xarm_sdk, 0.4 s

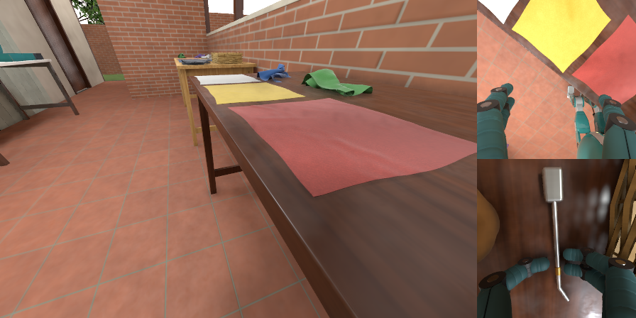R 589 -357 3, -6 4 -100, -86 51 7, 18, tips 0 -18 129, 12 17 131, -12 17 131. L 462 340 226, 0 0 -100, 0 -100 0, 126, tips 0 75 145, 12 -74 147, -12 -74 147. Base. Head 34 34. Camera 166 50 108, 68 47 -56, 57 -82 0
right.set_servo_cartesian([589.1, -356.6, 2.7, 175.9, 0.4, -120.9])
right.set_gripper_position(120)
right.move_thumb(0.0, -18.1, 129.1)
right.move_index(11.5, 16.8, 130.8)
right.move_middle(-11.5, 16.9, 130.8)
left.set_servo_cartesian([461.9, 340.1, 226.4, 179.9, 0.0, 0.1])
left.set_gripper_position(850)
left.move_thumb(0.0, 75.1, 145.4)
left.move_index(11.5, -74.0, 146.5)
left.move_middle(-11.5, -74.1, 146.5)
base.move(0.0, 0.0, 0.0)
head.move(34.5, 34.4)

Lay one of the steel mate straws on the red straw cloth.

right.set_servo_cartesian([589.3, -356.5, -2.7, 175.9, 0.3, -120.9])
right.move_thumb(0.0, -18.6, 129.5)
right.move_index(11.5, 16.7, 130.9)
right.move_middle(-11.5, 16.7, 130.9)
base.move(0.2, 0.0, 0.0)
head.move(34.4, 34.3)
